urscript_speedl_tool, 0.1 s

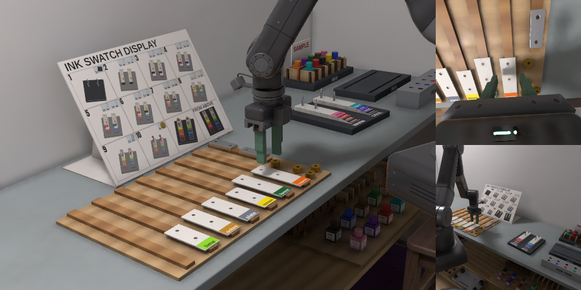R 90 502 1188, 0 100 1, 63 -1 77, 47. Base. Camera 566, -2 37 93, 100 4 0

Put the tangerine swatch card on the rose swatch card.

speedl(in_tool([0.000, 0.006, 0.046, 0.00, 0.00, 0.00]), a=5)
rq_move(147)
set_base([0.000, 0.000, 0.00])
